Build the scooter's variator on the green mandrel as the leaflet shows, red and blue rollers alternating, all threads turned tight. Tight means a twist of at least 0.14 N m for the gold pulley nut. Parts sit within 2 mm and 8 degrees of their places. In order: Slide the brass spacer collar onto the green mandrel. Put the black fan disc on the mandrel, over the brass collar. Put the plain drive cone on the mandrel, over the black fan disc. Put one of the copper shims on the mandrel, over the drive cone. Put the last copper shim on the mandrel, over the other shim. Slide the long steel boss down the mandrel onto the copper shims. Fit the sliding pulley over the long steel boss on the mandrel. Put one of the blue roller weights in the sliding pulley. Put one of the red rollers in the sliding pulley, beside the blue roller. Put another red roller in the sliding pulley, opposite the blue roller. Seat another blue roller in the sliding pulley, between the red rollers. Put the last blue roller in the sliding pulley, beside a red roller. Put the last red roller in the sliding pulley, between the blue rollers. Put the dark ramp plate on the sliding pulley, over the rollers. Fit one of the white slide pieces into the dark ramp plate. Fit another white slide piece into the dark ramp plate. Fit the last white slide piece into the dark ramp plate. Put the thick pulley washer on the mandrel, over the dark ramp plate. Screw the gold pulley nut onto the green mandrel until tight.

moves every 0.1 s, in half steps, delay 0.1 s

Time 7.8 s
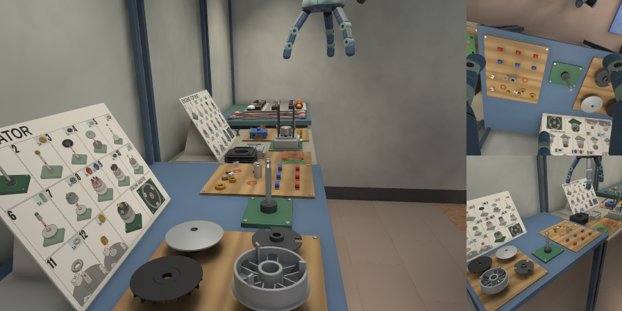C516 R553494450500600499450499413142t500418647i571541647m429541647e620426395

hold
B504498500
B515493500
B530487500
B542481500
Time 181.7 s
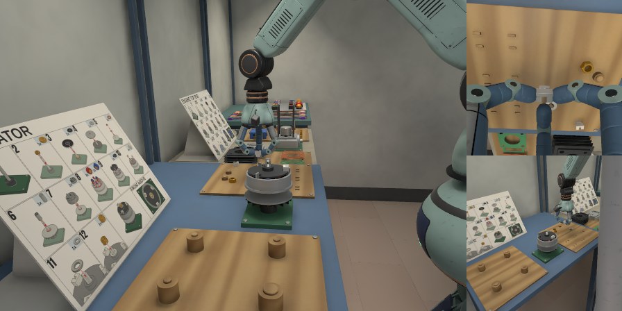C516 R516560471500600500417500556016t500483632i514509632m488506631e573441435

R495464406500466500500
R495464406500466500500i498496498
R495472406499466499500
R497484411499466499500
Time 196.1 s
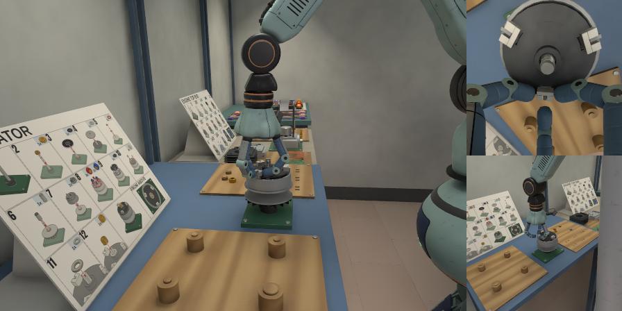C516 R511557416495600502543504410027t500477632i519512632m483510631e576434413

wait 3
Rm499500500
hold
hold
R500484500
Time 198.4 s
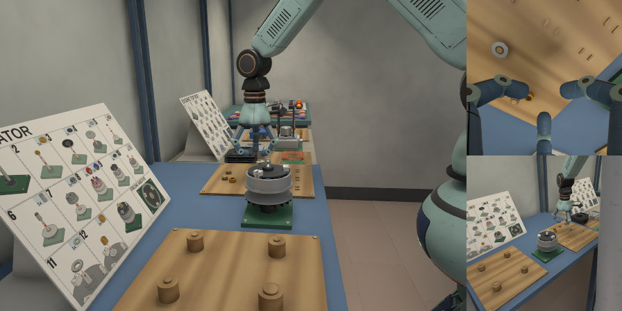C516 R514565480499600500483500402040t500472632i524514633m476514632e570448442

R504548584500524500500
R503546565501520499500
R502538544501516499500
R501522521500510500500
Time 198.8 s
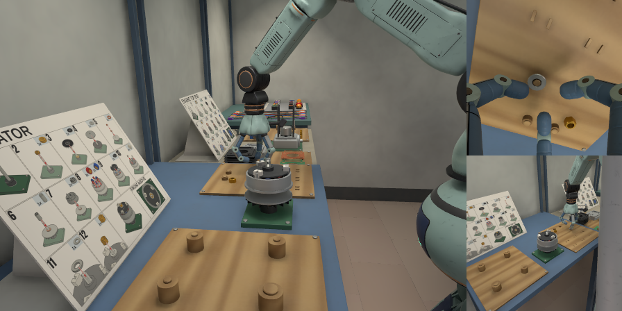C516 R515575495500600499467499405040t500472632i524514633m476514632e566457452

hold
hold
hold
R499514499
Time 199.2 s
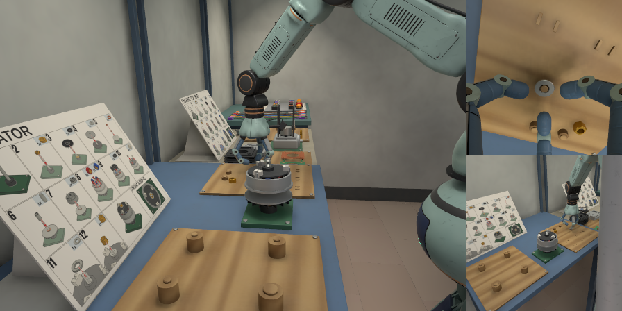C516 R515576496500600499466499406040t500472632i524514633m476514632e566458453

R499528499500498500500
R500528500
R500518500
hold
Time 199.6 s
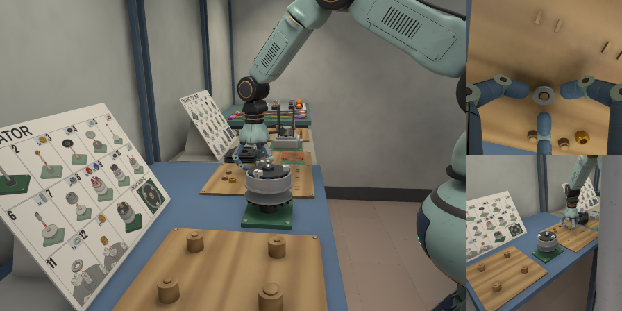C516 R515581496500600499466499406040t500472632i524514633m476514632e564461454

hold
R500500500t500507500i496497500m504498500
hold
Ri496497500m504498500
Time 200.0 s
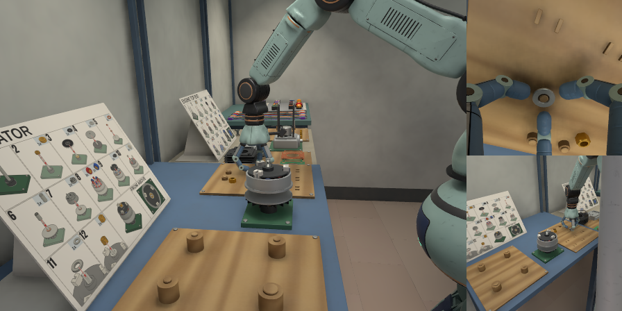C516 R515581496500600499467499406032t500477633i522512633m479512632e564461454

Rt500503500i496498500m504498500
Rt500502500i496498500m504498500
Rt500502500i496498500m504498500
Rt500503500i496497500m504497500
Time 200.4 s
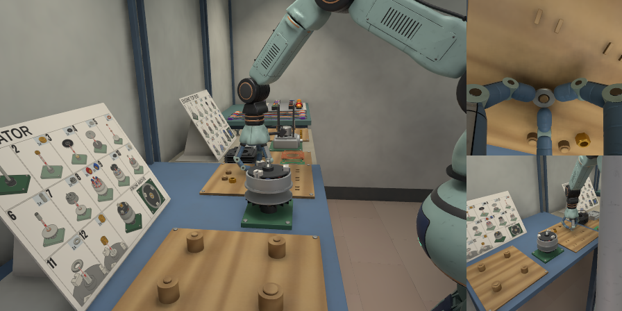C516 R515581496500600499467499406024t500480633i517510633m483510632e564461454

Rt500504500i496497500m504497500
Rt500499500i499500500m500499500
Rt500501499i497499498m503498498
Rt500502497i495498496m505498496
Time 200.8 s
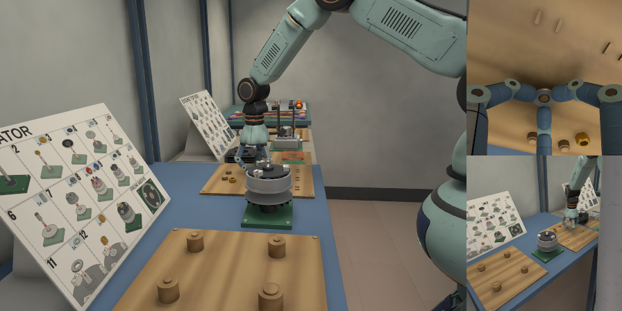C516 R515581496500600499467499406020t500481633i515509633m484509633e564461454

Ri496498497m504498497
R500500500t500502498
R500492500
R500484497
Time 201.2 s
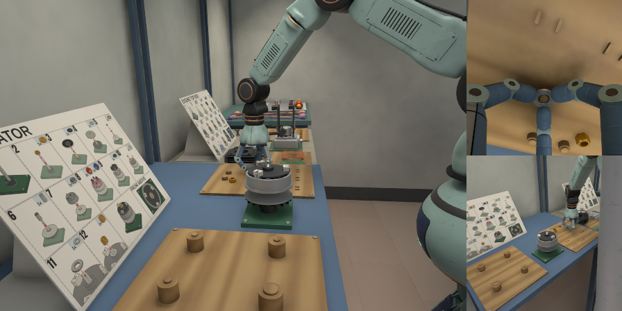C516 R515580496500600499467499406020t500481632i515508632m484508632e564461454

R500474489
R501464475
R502456446
R505454420
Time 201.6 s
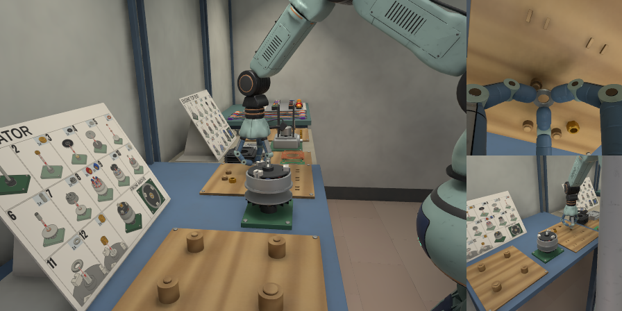C516 R515573489500600499467499406020t500481632i515508632m484508632e567454449

R505454408
R505454405
R505454408
R505454405
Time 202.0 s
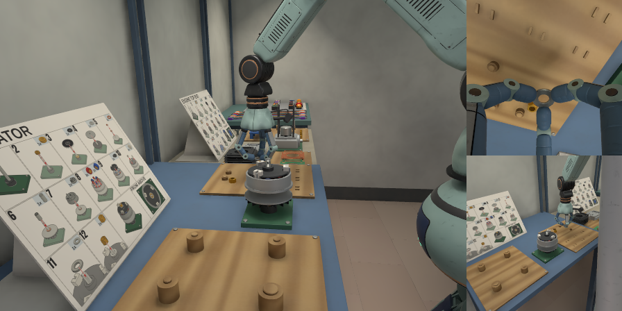C516 R516563469499600500466500406020t500481632i515508632m484508632e572443436

R507454407
R504454407
R504456407
R505460405
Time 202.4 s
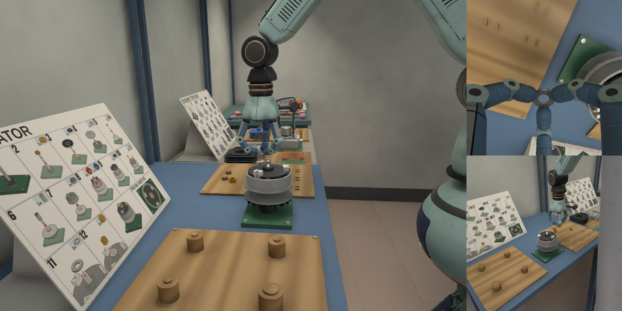C516 R517553448500600500466500406020t500481632i515508632m484508632e579435425

R505466405
R505476405500502500500
R505496422
R502510446
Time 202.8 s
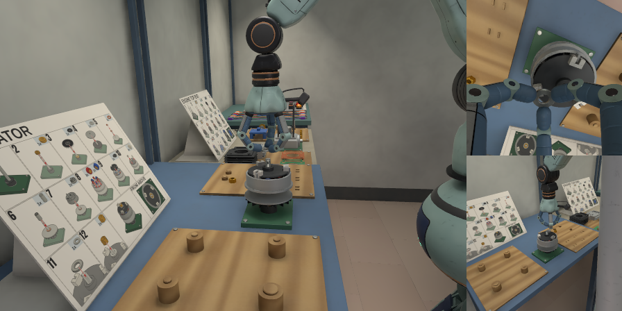C516 R518548429499600501466500406020t500481632i515508632m484508632e584431417

R501510475
R500504492
hold
R500500500
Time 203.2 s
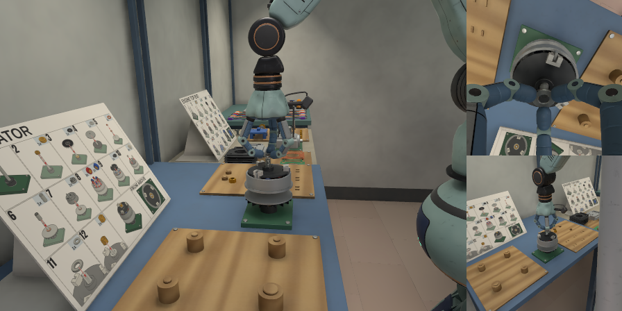C516 R519550425500600500466500406020t500481632i515508632m484508632e584431416

hold
R500506500497500500500
R500514500
R501518501499500501500
R500516500
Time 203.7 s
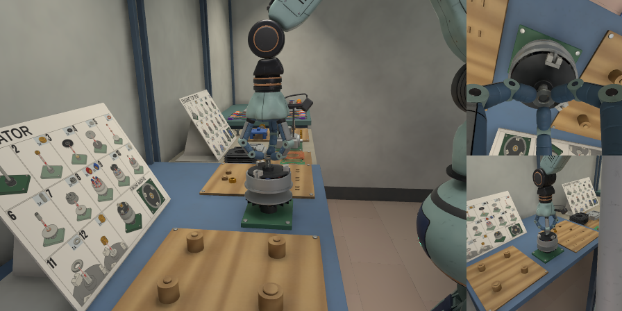C516 R519552425500600499466499406020t500481632i515508632m484508632e582431417

R500516500
R500516500t500502499i497498498m503499498
R500512500t500501500i499499500m501500500
R500504500t500499500i501501500m499501500
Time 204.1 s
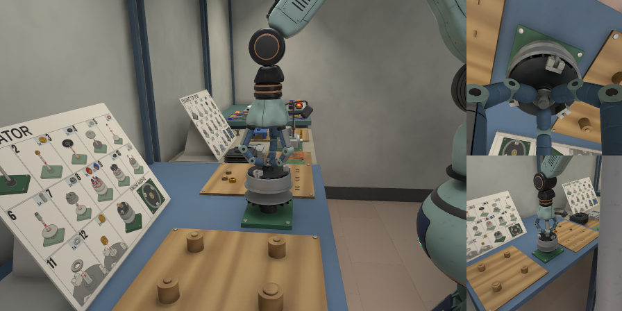C516 R519555425499600498466498406020t500481632i515508632m484509632e580432417

Rt500497500i503502500m497502500
Rt500494500i505503500m495503500
Rt500494500i507504500m494504500
Ri505503500
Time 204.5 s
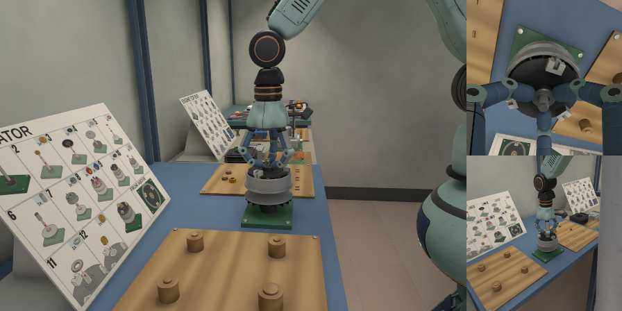C516 R519555425499600498466498406028t500477632i519510632m481511632e580432417

Rt500498500
hold
hold
R500498500
R500486500
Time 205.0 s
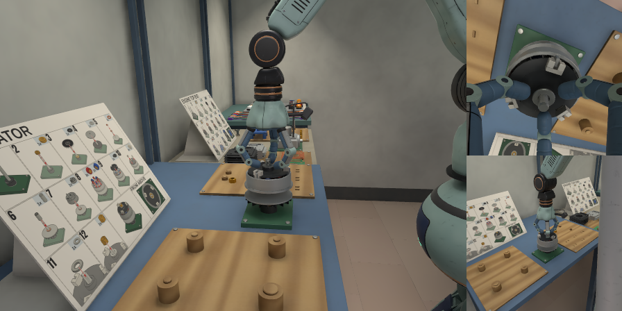C516 R519555425499600498466498406036t500474632i523513632m478513632e580432417

R500474500
R500466500
R500464500
R500476500
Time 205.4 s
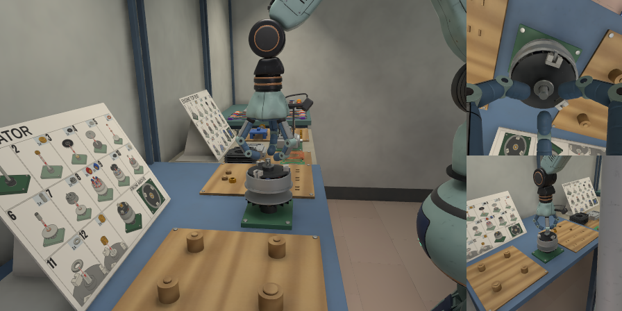C516 R519548425499600499466498406036t500474632i523513632m478513632e585430416

hold
hold
Rt500499501m499500501
Rt500493506i506504506m494503506
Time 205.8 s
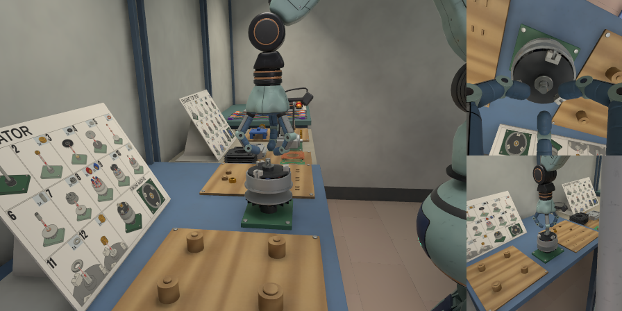C516 R519548425499600498466498406037t500474632i523513632m477513632e585430416

Rt500477514i520512514m479512514
Rt500461515i533519515m467519515
Rt500455507i537521508m463522508
Ri526515501m474515501
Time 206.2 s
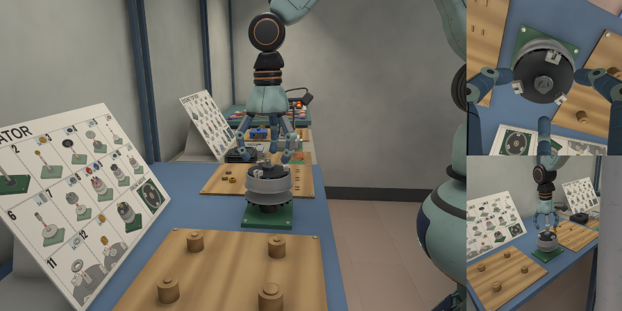C516 R519548425499600498466498406123t500428649i559534649m440534649e585430416

Rt500483498i517510498m483510498
Rt500494499
Rm496502499
R500496503
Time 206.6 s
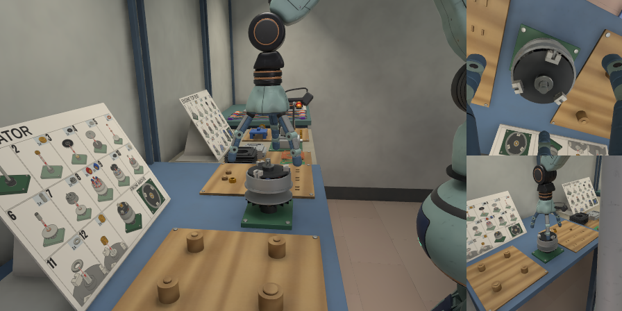C516 R519548425499600498466498406142t500418647i571541647m429541647e585430416

R497482511
R491470522500498500500t500506500i495497500m505497500
R484480536501494499500t500512500i489494500m510494500
R478496547501492499500t500511500m510495500
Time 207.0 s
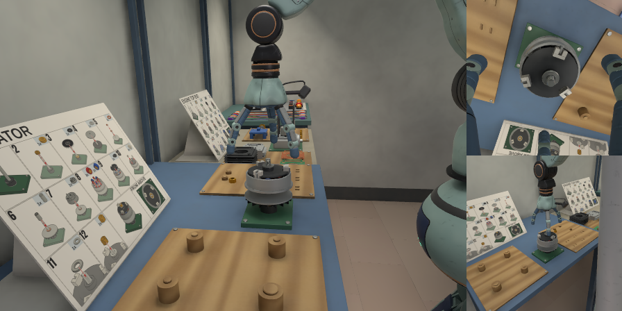C516 R517543430499600499468499405135t500425647i566538647m434538647e586430417

R475504553500494500500t500509499i491495499m509495499
R475506556500494500500t500506499i491495499m509495499
R478508556501492501500t500505500i490494500m509494500
R478512553501492501500t500506500i490494500m510494500
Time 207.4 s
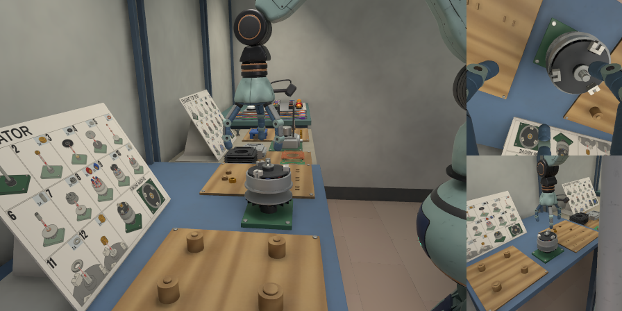C516 R511544442499600499473498404110t500435646i553531646m446531646e580433422

R477518551501494499500t500507500i489494500m511494500
R478524550501494499500t500508500i490494500m510494500
R480530549501492501500t500508500i490494500m510494500
R481536545501492501500t500508500i490494500m510494500
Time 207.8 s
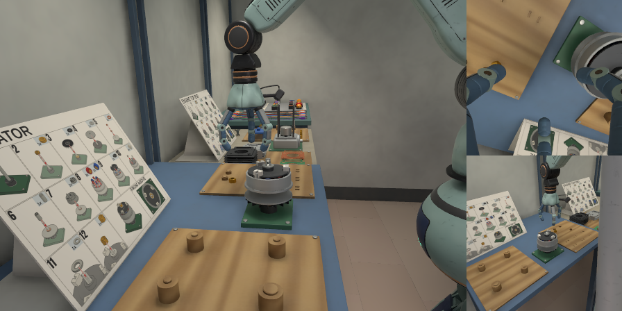C516 R506550454500600499479499402082t500445647i540523647m460523647e574439427

R483540540501494501500t500508500i490494500m510494500
R481542539501494501500t500508500i490494500m511494500
R483540538500492500500t500512500i490494500m511494500
R484540539501492499500t500512500i489494500m511494500
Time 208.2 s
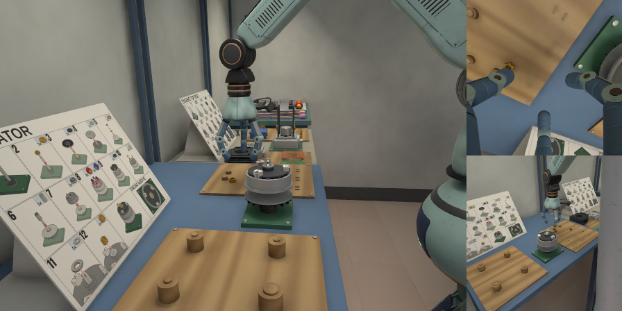C516 R502559463500600499485499401055t500457647i528516647m473516647e567446433

R484540539503494500500t500512500i491495500m506497500
R481542539501494501500t500512500i495497500m505497500
R481542539501494501500t500512500i497498500m503498500
R484542539500492500500t500501499i496498499m504498499
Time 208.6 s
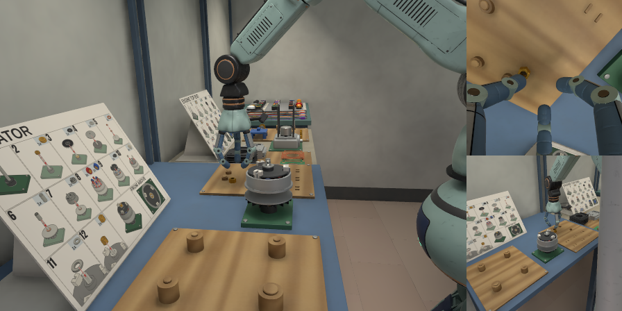C516 R499567471500600500489500401037t500471647i521512647m478513647e561454439

R486536535500492500500t500503498i492496497m508495497
R486530529t500502499i498499499m502499499
R492518518501498501500t500507499i497498498m504498498
Ri497498499m503498499
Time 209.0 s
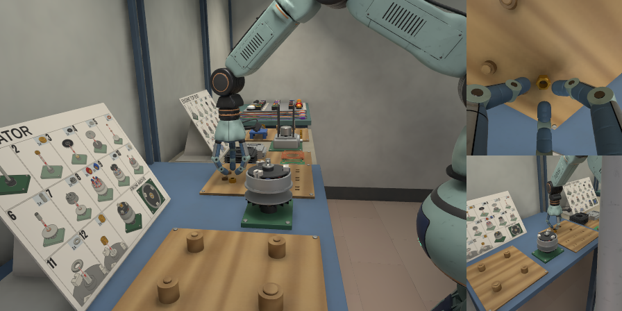C516 R496574477500600499493499400027t500475645i517510645m483510645e557460443

hold
Rt500497502i503502502m497502502
R499502499t500499502i506504503m494503503
R500514497i506503502m495503502
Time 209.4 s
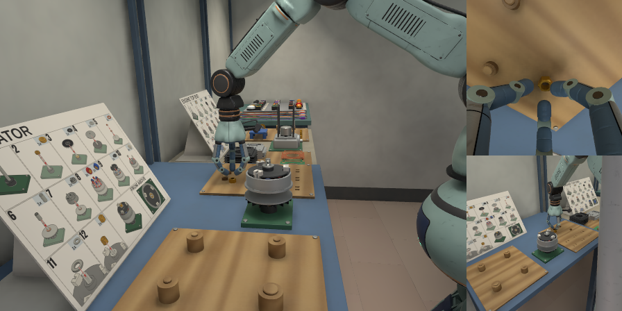C516 R496574477500600500493500400027t500475646i517510646m482510646e557460443

R502526496500502500500
R500526497
R500520500t500506500i495497500m505497500
Rt500504499i498499499m502499499
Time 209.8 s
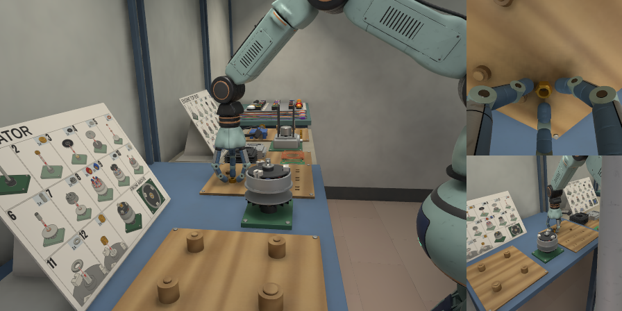C516 R496579476500600500492500400026t500479647i518510647m482510647e556463444

R501502499t500506498i493496497m507496497
Rt500505500i496498500m504498500
R500500500t500503501i498499501m502499501
Rt500500501i498499502m502499502
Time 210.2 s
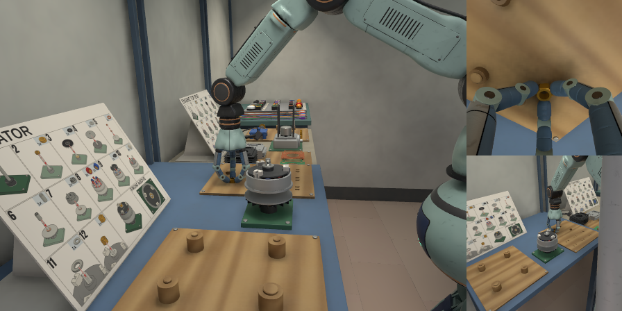C516 R497579476500600500492500400018t500484647i515509646m485509646e556463444

Rt500502499i496498498m504498498
Rt500507496i490494494m510494494
Rt500512494i486492491m514492491
Rt500511494
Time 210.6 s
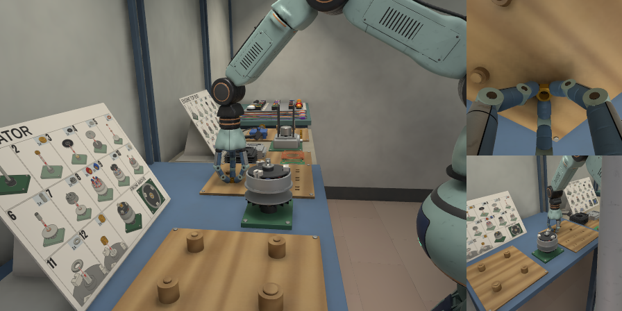C516 R497579476500600500492500400014t500485646i513507645m487507645e556463444

R500498500
R500486500
R502472496500498500500
R509458481500484500500
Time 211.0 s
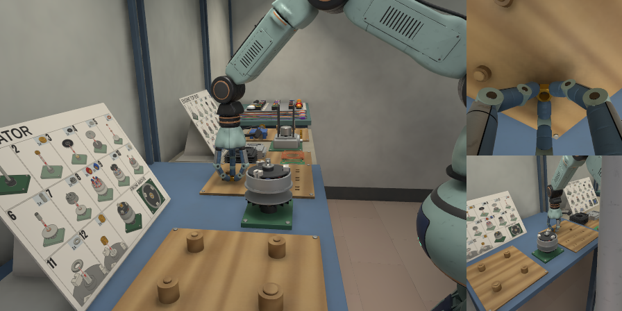C516 R497575475500600500494500400014t500485645i513507645m487507645e557461443

R517450460500470500500
R524444443500458500500
R528442433500448500500
R531442431499444499500
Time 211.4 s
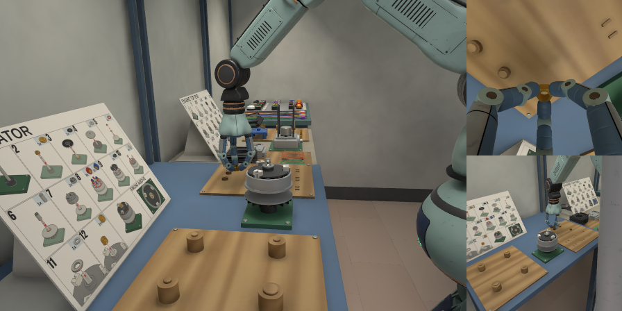C516 R502563463499600500528500404014t500485645i513507645m487507645e564449435

R531446431499446499500
R530444429499446499500
R531444428500446500500
R533450426500446500500
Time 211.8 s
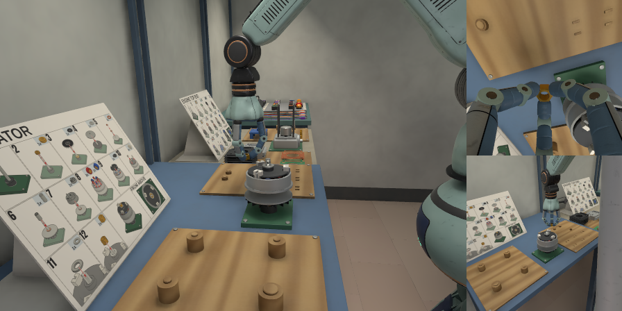C516 R509551447499600500564501423014t500485645i513507645m487507645e574438426

R534456422499446499500
R534468419500446497500
R533480421499448499500
R528494436499456499500
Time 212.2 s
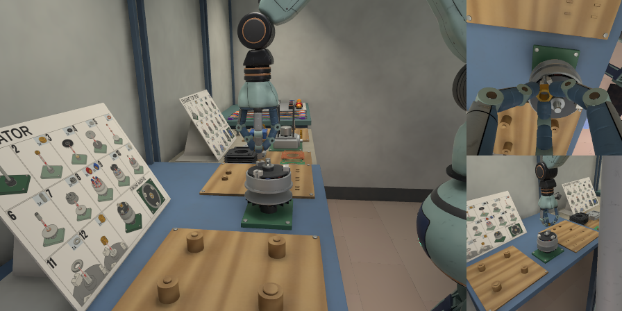C516 R516545431499600500587501451014t500485645i513507645m487507645e584431418

R520504454499466499500
R511506476499482499500
hold
hold
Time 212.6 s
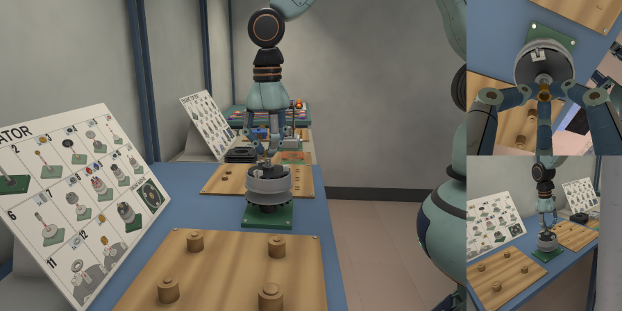C516 R519546425500600500594500466014t500485645i513507645m487507645e586430416

hold
R499506499500500503500
R499512499501500504500
R500514500
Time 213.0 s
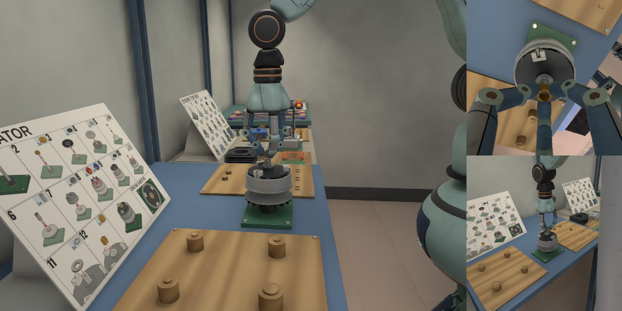C516 R519547425499600500594501466014t500485645i513507645m487507645e586430416

R500514500
R500512500
R500510500
hold
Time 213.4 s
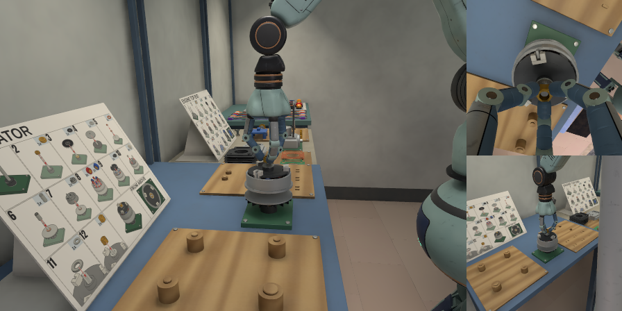C516 R518550425498600500594502465014t500485645i513507645m487507645e584430416

R500502500500506500500
R500502500500544500500
R500502500500586500500
R500502500499606501500
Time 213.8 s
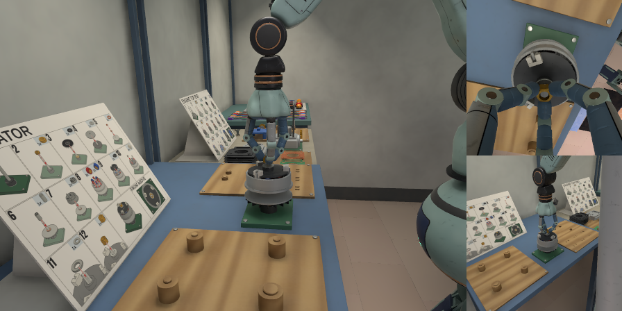C516 R518550425498600501570502429014t500485645i513507645m488508645e584430416

R500502500499608501500
R500502500499608501500
R500502500497606500500
R500502500497608500500
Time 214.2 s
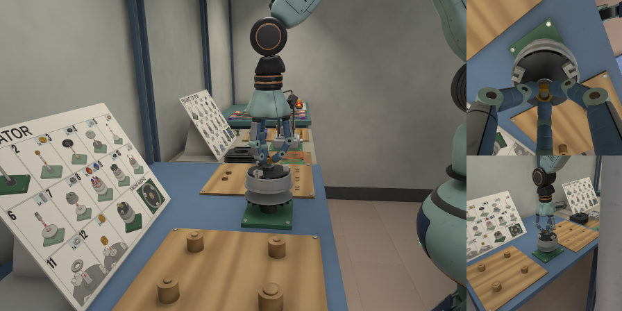C516 R518550425498600501507501400014t500485645i513507645m488508645e584430416

R500502500499608501500i487495493m511492493
R500502500499606501500
R500502500499608501500
R499502499499608501500
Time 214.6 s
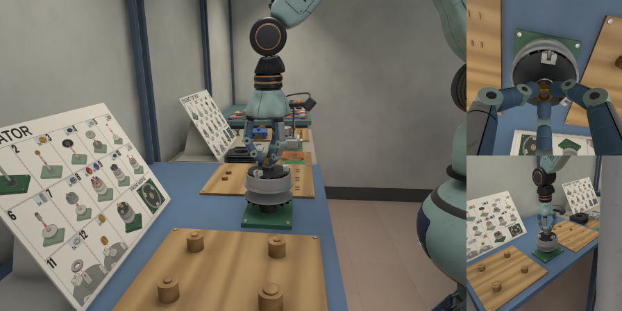C516 R518550425499600501432500427014t500485645i513508645m487507645e584430416

R499502499499606501500
R500502500497606503500
R500502500497608503500
R499502499499608501500
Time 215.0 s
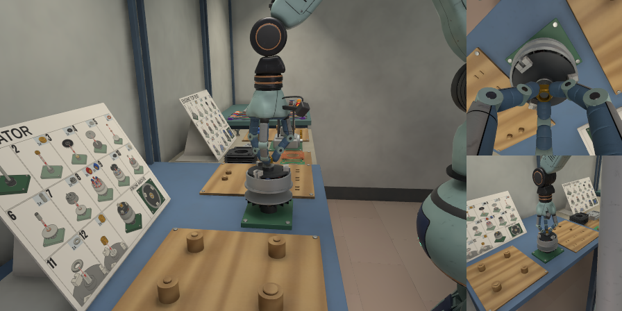C516 R518550425498600501400498500014t500485645i513508645m487507645e584430416

R499502499497608500500
R500502500499608501500
R500502500499608501500
R500502500499606501500
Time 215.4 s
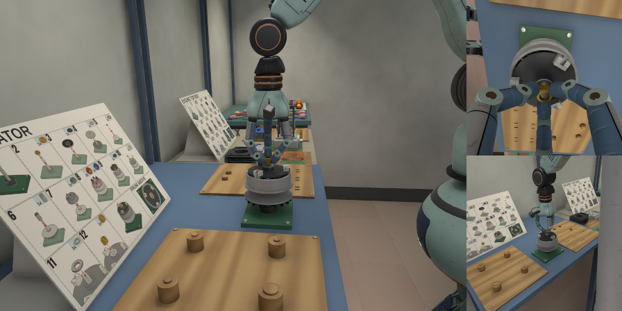C516 R518550425499600501431498572014t500486645i513508645m487507645e584430416

R500502500499608501500
R500502500499608501500
R500500500497610503500i488493494m513493493
R500500500499608501500
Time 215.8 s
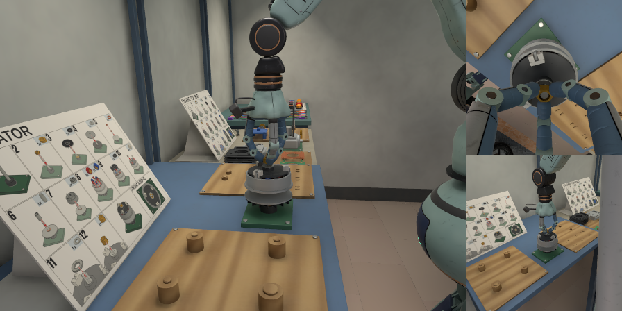C516 R518550425499600501507500600014t500486645i513508645m487508645e584430416

R500502500499606501500
R500502500499606501500
R500502500499600501500
R500502500499564501500
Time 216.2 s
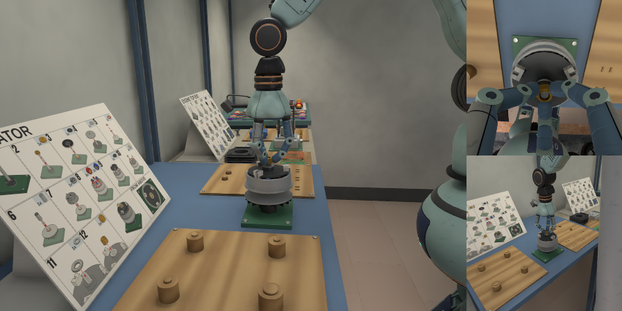C516 R518550425499600501575501566014t500486645i514507645m488508645e584431416

R500500500500522500500
hold
hold
Rt500507497i490495495m509494495
Rt500502499i496498499m503498499
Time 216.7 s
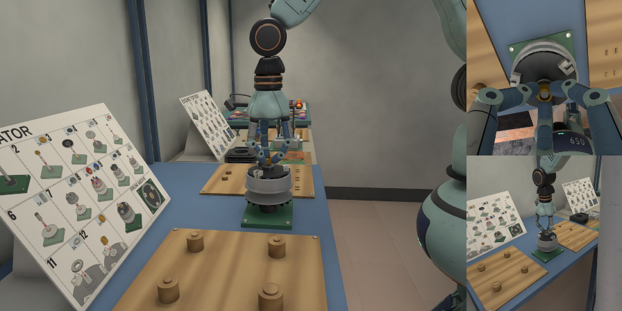C516 R518550425499600501581501558015t500485645i514508646m487508645e584431416

Rt500499500i501501500m499501500
R500502500500490500500t500497500i503502500m497502500
R500502500500454500500
R500500500501414499500
R500500500501396499500t500498500i502501500m498501500
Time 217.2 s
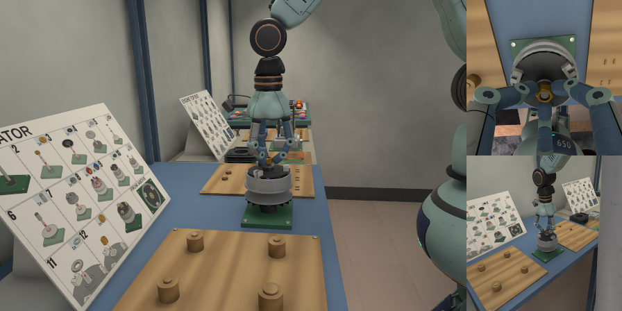C516 R518550425499600501549500587021t500482645i517509646m485510645e584431416

R500500500501394499500t500498501m498501501
R500500500501392499500
R500500500501394499500t500498501i501501501m498500501
R500500500501394499500
